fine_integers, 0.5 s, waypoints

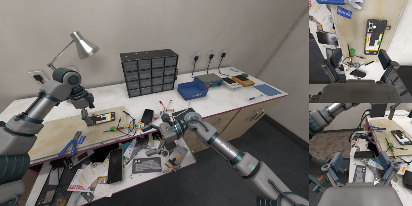R 562 115 246, -46 84 -29, 88 48 0, 96. L 637 431 241, 1 1 -100, 85 52 2, 96. Base. Camera 371 23 654, 71 18 -68, 24 -97 0
56225,11540,24574,-9909,-16635,-7311,9597,63679,43132,24096,15298,27390,264,9594,0,0,0

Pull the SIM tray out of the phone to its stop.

56260,11559,24587,-9916,-16639,-7312,9597,62790,42784,24618,15324,27428,124,9595,-11,-10,1
